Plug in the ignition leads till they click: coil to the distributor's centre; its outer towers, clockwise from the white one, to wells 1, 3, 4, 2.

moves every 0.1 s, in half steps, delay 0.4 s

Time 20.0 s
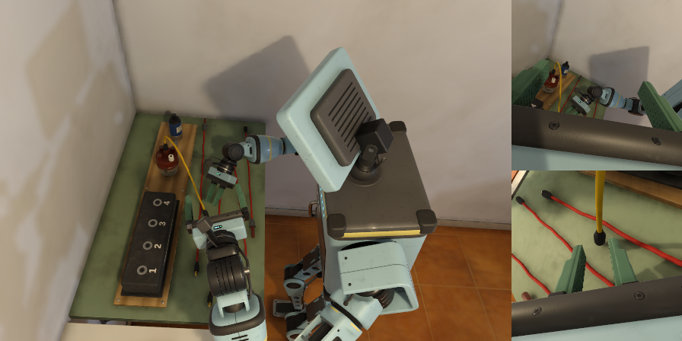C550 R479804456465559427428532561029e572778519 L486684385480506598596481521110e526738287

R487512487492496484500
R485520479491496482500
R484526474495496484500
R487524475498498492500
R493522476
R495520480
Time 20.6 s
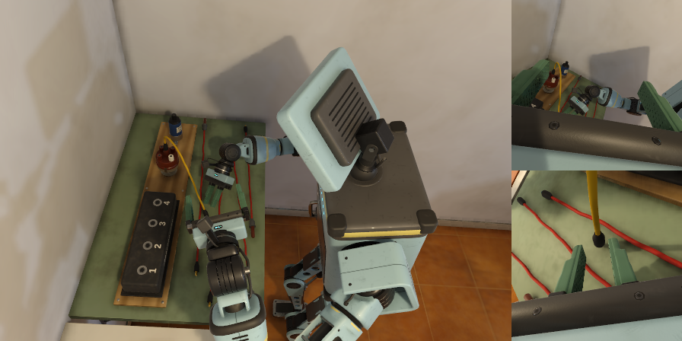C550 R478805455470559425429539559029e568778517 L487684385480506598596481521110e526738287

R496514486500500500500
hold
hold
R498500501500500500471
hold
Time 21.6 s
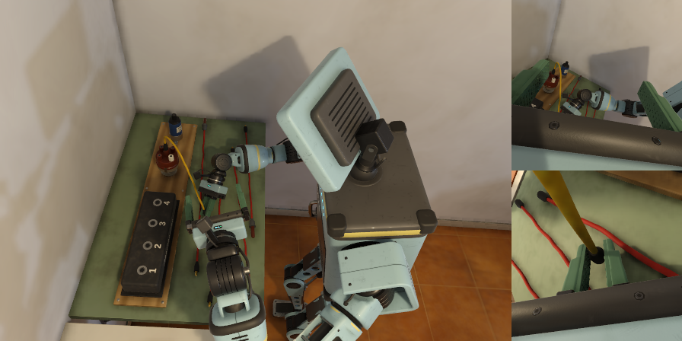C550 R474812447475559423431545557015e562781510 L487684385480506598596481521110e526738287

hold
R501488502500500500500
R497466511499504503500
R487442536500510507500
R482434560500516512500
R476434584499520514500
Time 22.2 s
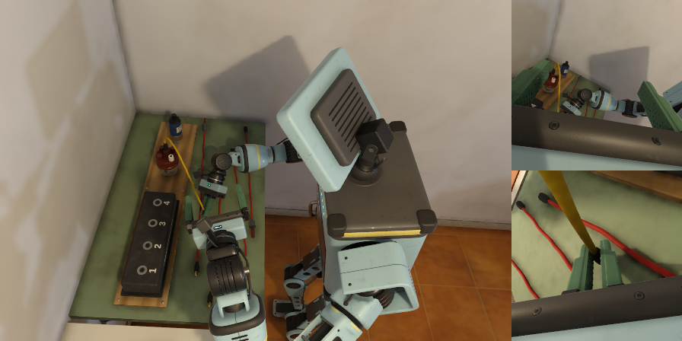C550 R474811448475558423431545557010e562781510 L486684385480506598596481521110e526738287

R475440602501524513500
R472442608504526514500e526478536
R472444608507526515500
R473444610508526514500
R472444613509526511500
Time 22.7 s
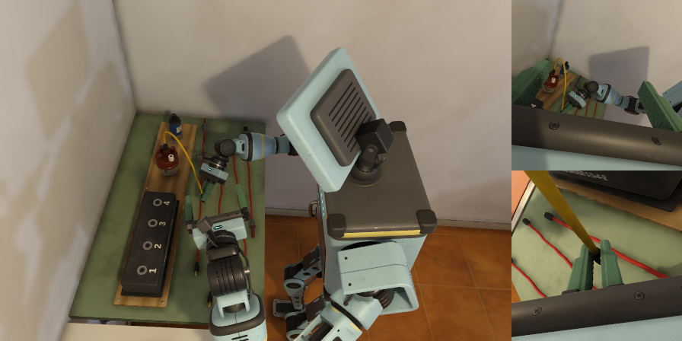C550 R470797460462556426435540564010e565777518 L487684385480506598596481520110e526738287

R471452614511526507500
R467460616513526506500
R464470618516526504500
R462480619518524499500
R461486622519526496500
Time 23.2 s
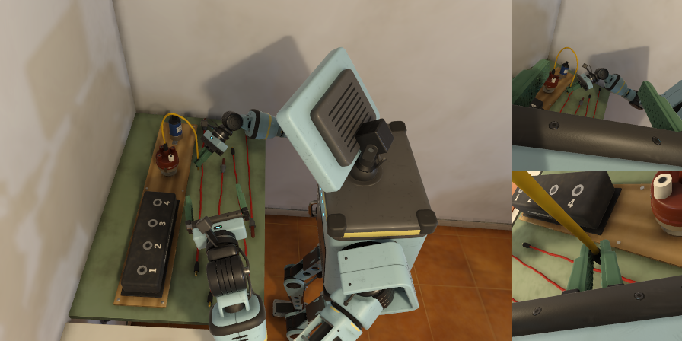C550 R463781490439554442448528581010e571769528 L487684385480506598596481520110e526738287

R461488622517526494500
R462488619518524491500
R464488618519524489500
R460492599514522489500
R456496574511518491500
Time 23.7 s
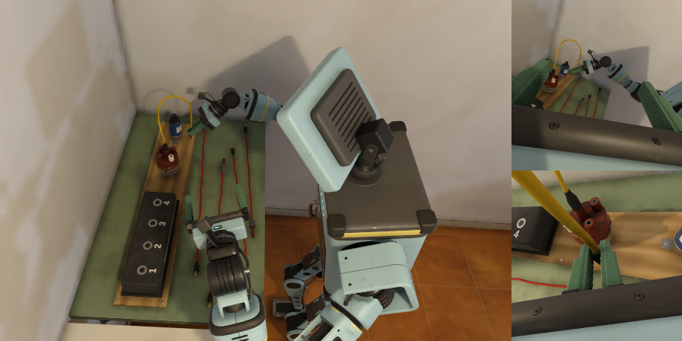C550 R452774523427560467469514594010e567760535 L486684385480506598596481521110e526738287

R450502542508510493500
R449506512505506497500
R458506497
R474504495502500499500
R489502497
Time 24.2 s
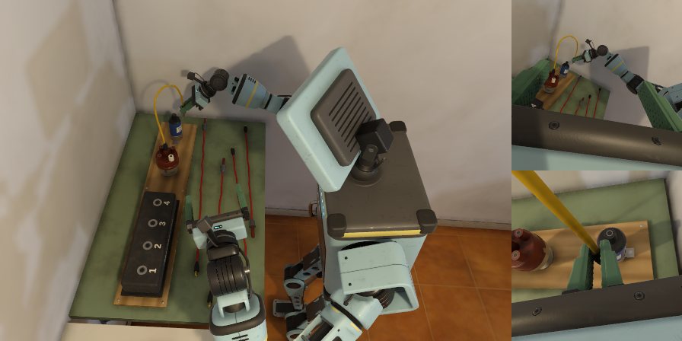C550 R441771551428569490489502599010e552750535 L486684385480506598596481521110e526738287

R496502498
hold
hold
hold
hold
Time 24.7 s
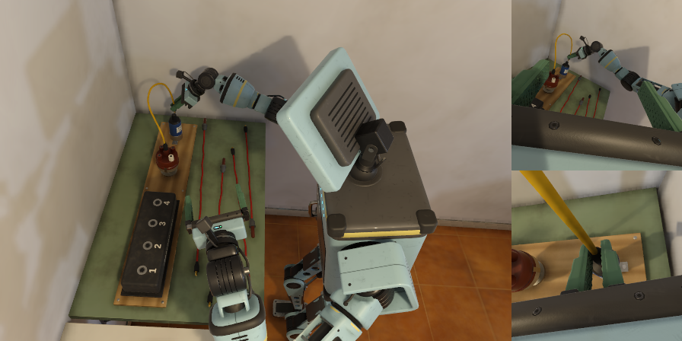C550 R432772553429571494491500600013e541747530 L486684385480506598596481521110e526738287

hold
R498506501499502503500
R497512502499502505500
R497518499499500505500
R500518500
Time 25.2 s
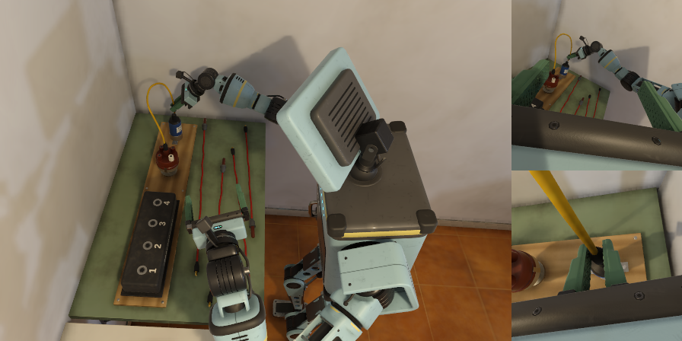C550 R431772553429571494491500600016e541747530 L486684385480506598596481521110e526738287

R500522500
R500528500
R502534499
R502532499
R502532499
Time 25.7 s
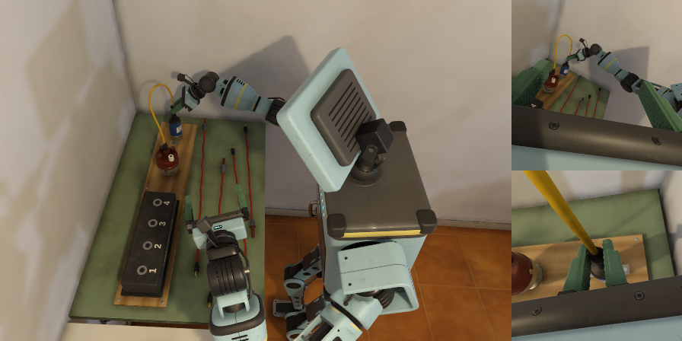C550 R431775553427568493491500600016e542749529 L487684385480506598596481521110e526738287

hold
hold
hold
hold
hold
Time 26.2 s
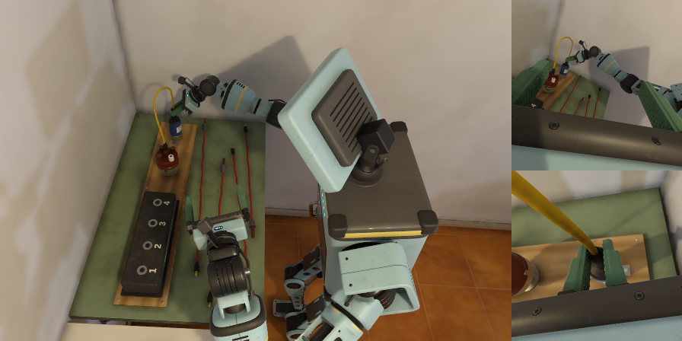C550 R431778553425566494492500600016e542751529 L487684384480506598596481520110e526738287

hold
hold
hold
hold
hold
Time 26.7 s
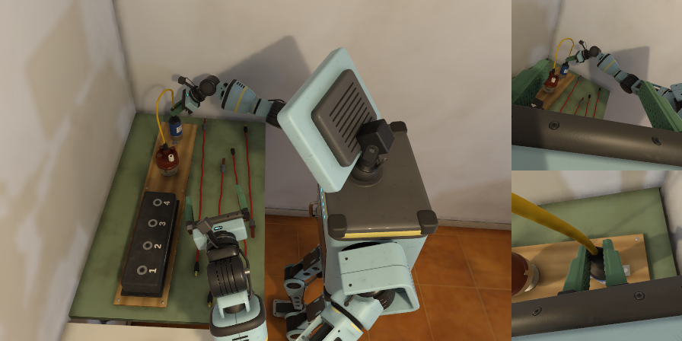C550 R431778553426566494492500600016e542751529 L487684384480506598596481520110e526738287

hold
hold
hold
hold
hold
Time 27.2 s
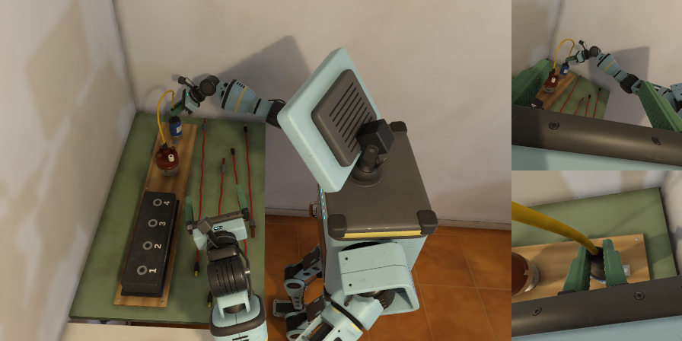C550 R431778553426566494492500600016e542751529 L487684384480506598596481520110e526738287

R502512499501500497500
R499504498500500500510
R499502498
R499496498
hold
R503500501
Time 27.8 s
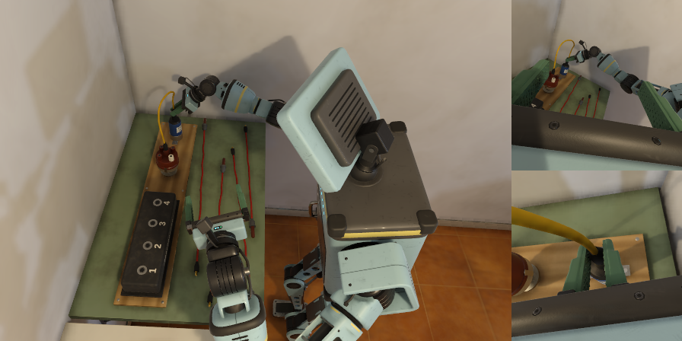C550 R431778553426566494492500600018e543751529 L486684384480506598596481521110e526738287

R513500502
R526496501500502500500
R545492494496502500500
R559490478487502501500
R554496442471506501500
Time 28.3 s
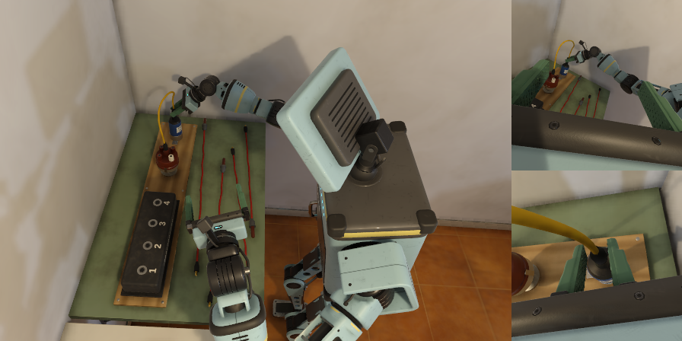C550 R431778553425566494492500600026e543751529 L487684385480506598596481521110e526738287

R541504402456510501500
R531508378445512498500
R526510365440512494503
R525512363438510491500
R527512362438508486500
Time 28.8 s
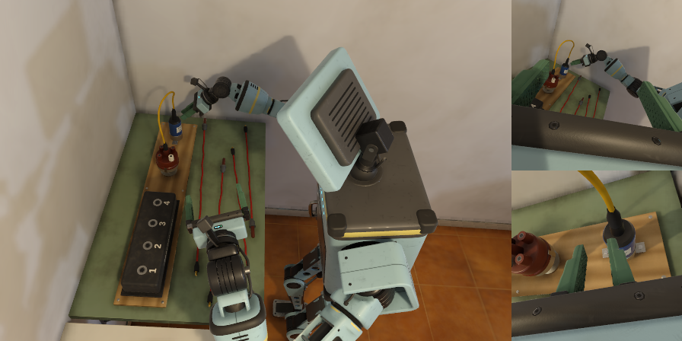C550 R444776544425564487496516599026e557755534 L487684385480506598596481520110e526738287

R527510362438508479500
R527510362441508472500
R528512364444506469500
R529514366446506465500
R527520367450506460500
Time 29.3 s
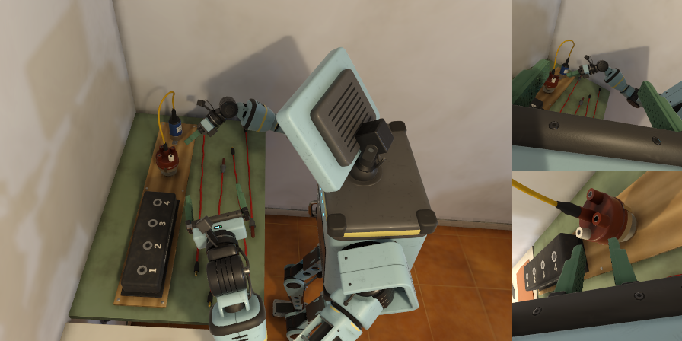C550 R452778508428557460510566575029e565768527 L487684385480506598596481520110e526738287

R523524367454504455500
R516528369458504450500
R516534369463504447500
R516534371469506444500
R517534370474506441500
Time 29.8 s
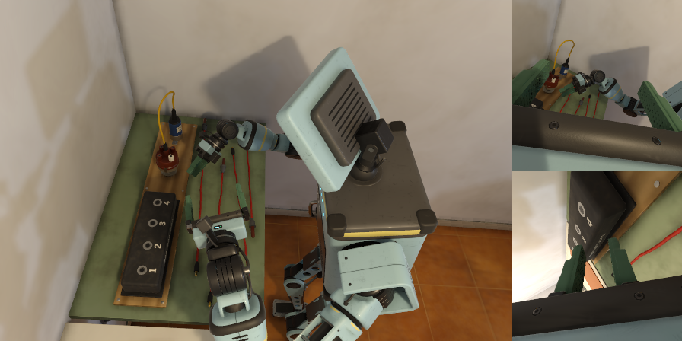C550 R460783471444553436541585534029e564779515 L487684385480506598596481521110e526738287

R517534373480506440500
R517536373484508439500
R518536375489508439500
R518536379494508440500
R513538398498508450500
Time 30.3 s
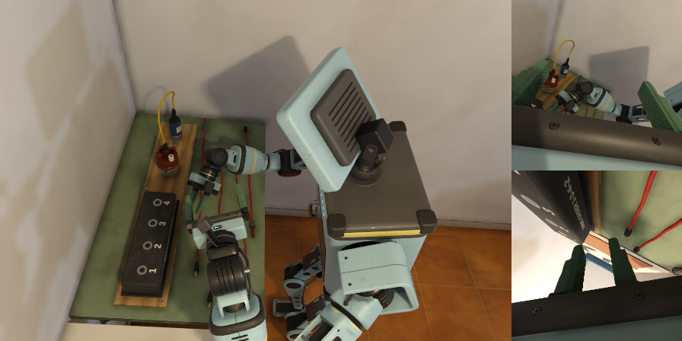C550 R465791435469554422582557507029e555785497 L487684385480506598596481521110e526738287

R510540424500506461500
R508534455500504477500
R503522482499502491500
R501512495501500497500
hold
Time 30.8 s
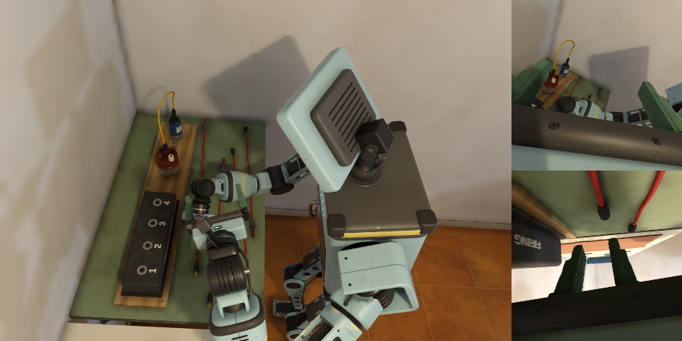C550 R470802403494558419600508498029e544785475 L486684384480506598596481521110e526738287

hold
hold
R503510498498500501500
R506520494496500500500
R506526491496500500500
R505530490
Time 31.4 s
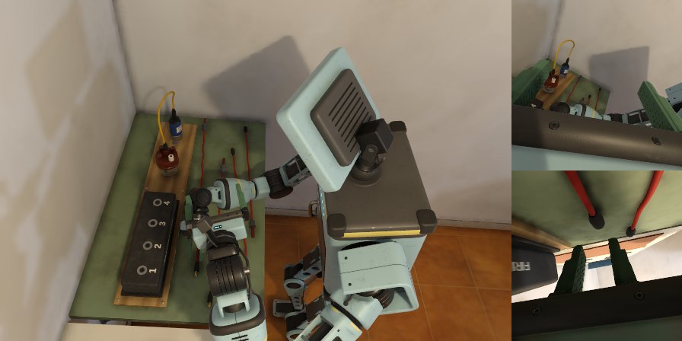C550 R470806399498559419600500497029e542784470 L486684385480506598596481521110e526738287

R503530486498500501500
R502526487
R501520490
R499514494
R498508497
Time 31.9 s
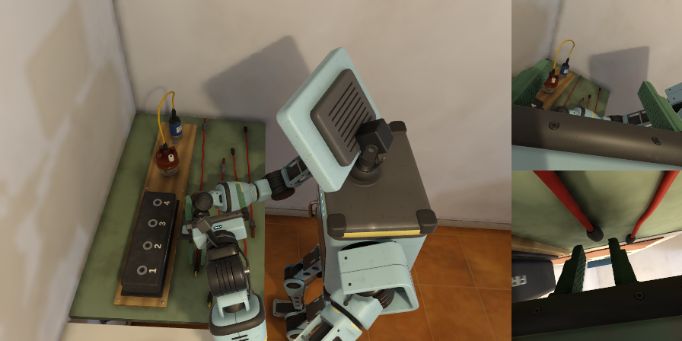C550 R471811397498557418600500497029e545785469 L486684385480506598596481521110e526738287

hold
hold
R499506498502500499470
hold
hold
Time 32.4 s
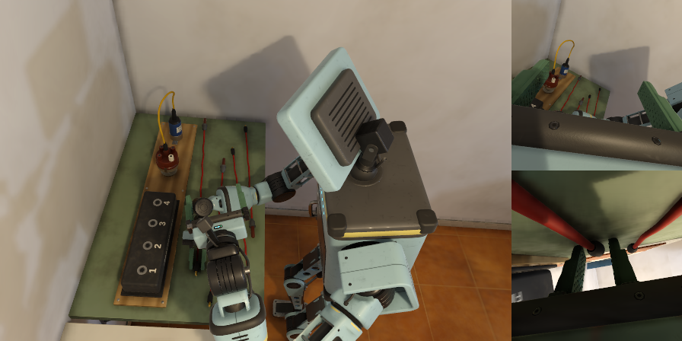C550 R472815395498556417600500497030e545785467 L487684385480506598596481520110e526738287

hold
hold
hold
R500484500
R503460498500500504500
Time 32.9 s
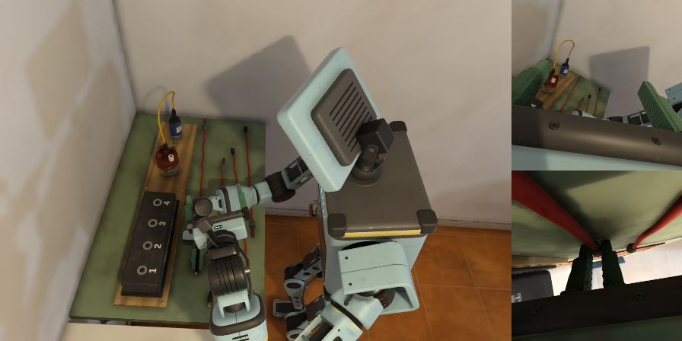C550 R472815395498556417600500498011e544785467 L487684385480506598596481521110e526738287

R513424487501500513500
R525398480502500522500
R535386472501500529500
R540384466504502533500
R542384465505502535500
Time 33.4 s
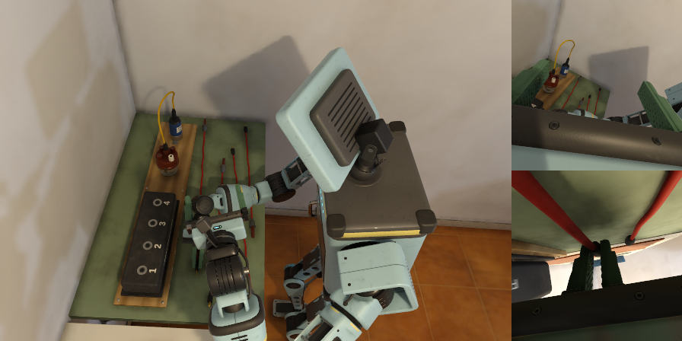C550 R472809394497557418600502498011e545786467 L486684385480506598596481521110e526738287

R542382465506500534500
R543382467509500534500
R541382468511502533500
R541382468512502532500
R541386471515500533500
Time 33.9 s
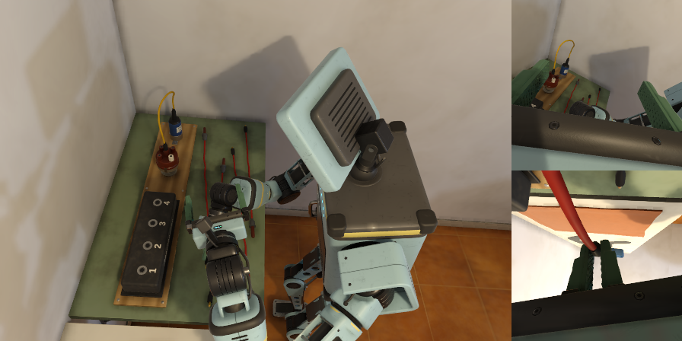C550 R483778386478556420595532497011e549788467 L486684385480506598596481520110e526738287

R534398482520500533500
R520418502522502533500e435444481
R494460544527502533500e448460529
R468500582531502532500e467480574
R451524609536500532500e486492604
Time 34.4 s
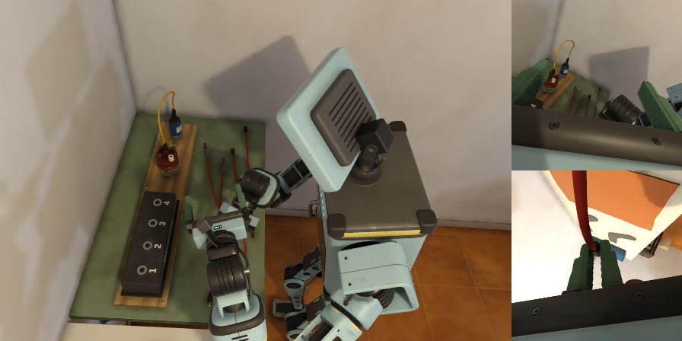C550 R495746378459555427579561502010e539781458 L486684385480506598596481520110e526738287

R444534620540500532500e498492620
R445540622543500528500e506488622
R445542622546502521500e513482618
R445540625548500518500e518474611
R446538624548498513500e524470605
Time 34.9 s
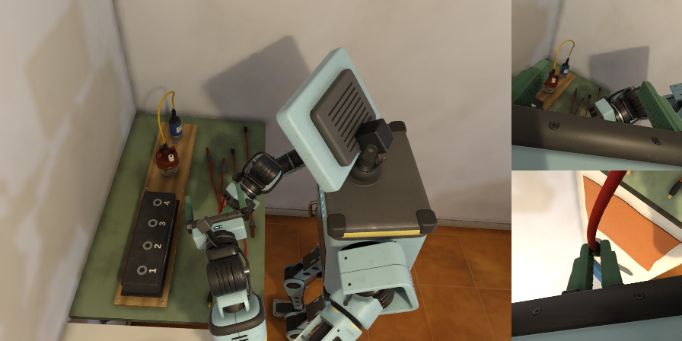C550 R489741397440558445556580522010e527772469 L486684385480506598596481521110e526738287

R448542623547498509500e526468597
R449540624550498505500e525462588
R449540624548496499500e526458578
R451540623546496495500e524458567
R453540624546494491500e522460557
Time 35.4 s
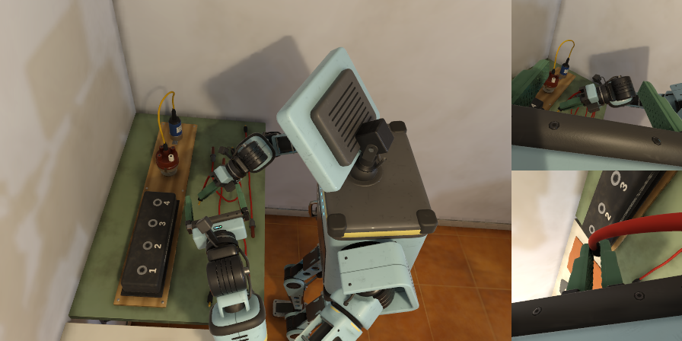C550 R473753431429564471541572556010e531766501 L486684385480506598596481521110e526738287

R454540621544492487500e516462546
R452538622541492482500e512460539
R453542620537492480500
R451534609534492482500
R453532592527492483500
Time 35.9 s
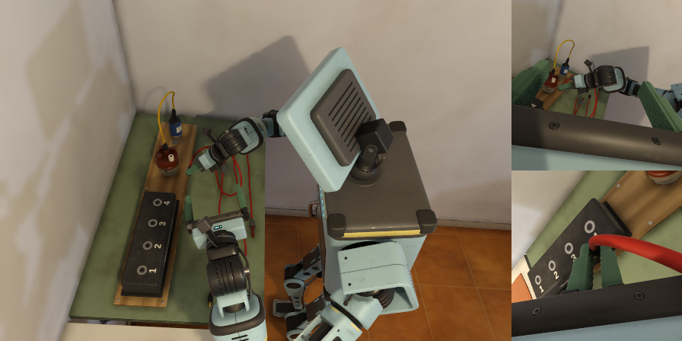C550 R459764465431572498538538584010e538756522 L486684385480506598596481521110e526738287

R449522563519494489500
R448514538510496494500
R460508519505498497500
R475504508
R488502503
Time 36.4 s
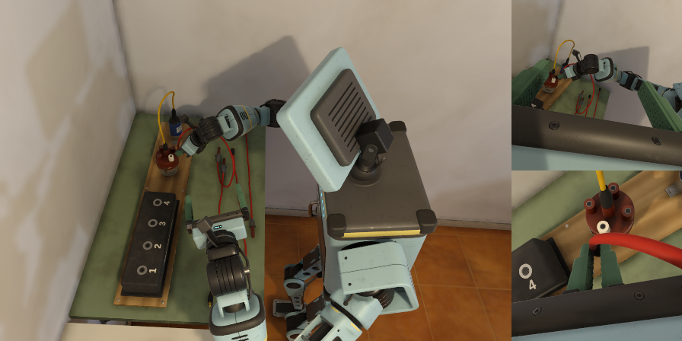C550 R445774494443580517535504594010e538747528 L486684385480506598596481521110e526738287

R497500499500500500500
hold
hold
hold
hold
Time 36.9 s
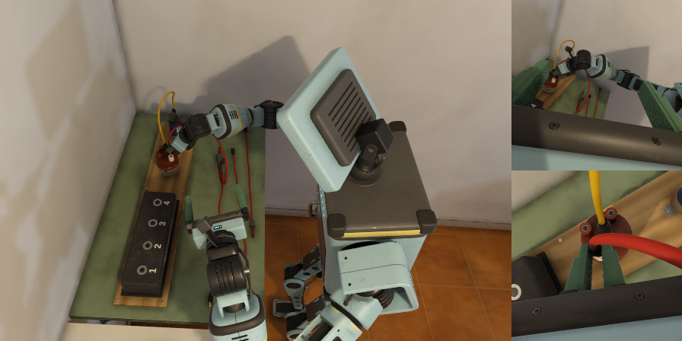C550 R437776498444581519533500594014e534746524 L486684385480506598596481521110e526738287

hold
hold
hold
hold
hold
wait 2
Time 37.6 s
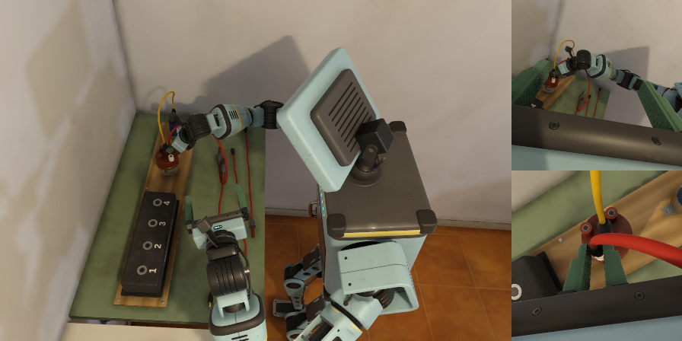C550 R437775498444581519533500594016e534746524 L486684385480506598596481521110e526738287

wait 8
R502510499501500502500
R504518495499500503500
R502520496499500503500
R500516500
R500512500
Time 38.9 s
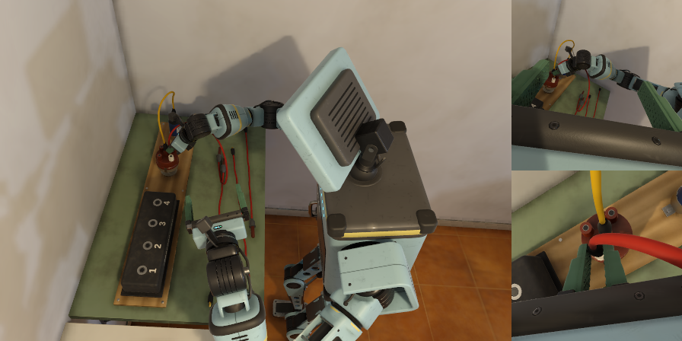C550 R437776498444581519533500594016e534746524 L486684385480506598596481521110e526738287

hold
hold
hold
R502502499
R502508499
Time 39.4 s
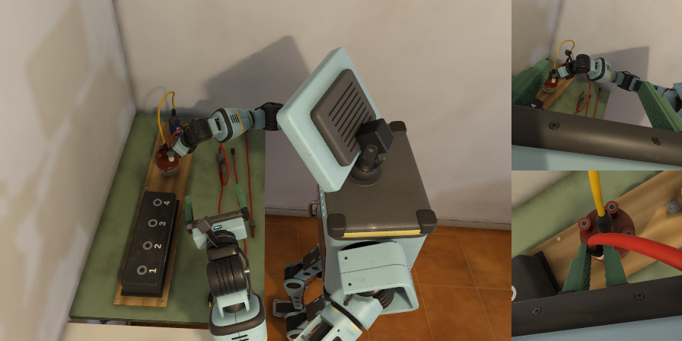C550 R438780497443580520534501594016e535748524 L487684385480506598596481521110e526738287

R502518499
R502526499
R502532499
R502534499
hold
hold
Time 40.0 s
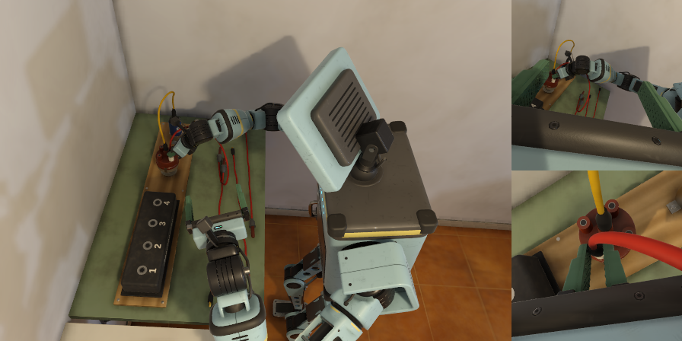C550 R438781497442579520534501594016e535749524 L487684385480506598596481521110e526738287

hold
hold
hold
hold
hold
hold
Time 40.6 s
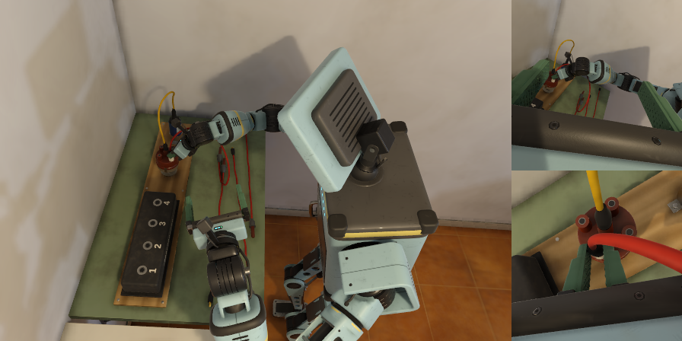C550 R438782497441578520534501594016e536750524 L487684384480506598596481521110e526738287

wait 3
R502514499499498498500e500496504
R502504499500498500510
R502502499
hold
hold
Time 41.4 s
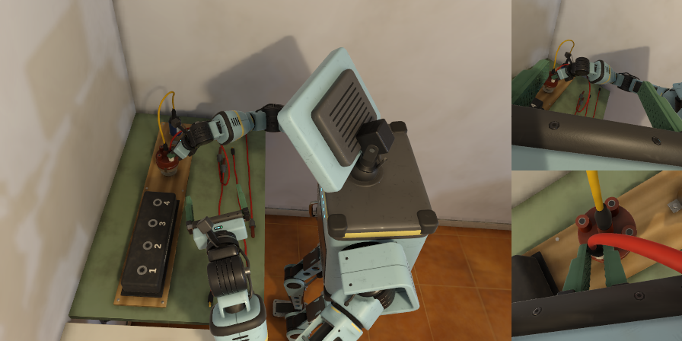C550 R438782497441578520534501594016e536750524 L487684384480506598596481520110e526738287

R503500501
R510498497
R522496489
R541490475504498500500
R555486460506496499500
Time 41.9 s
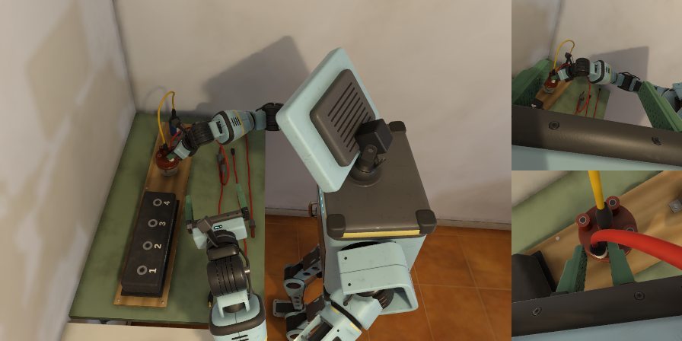C550 R438782497441578520533501594026e536749525 L487684385480506598596481521110e526738287

R550484435509492499500
R539486411513488499500
R531488390517486497500e457512451
R526486384520488498518e446508437
R523484383520486498500e442508427
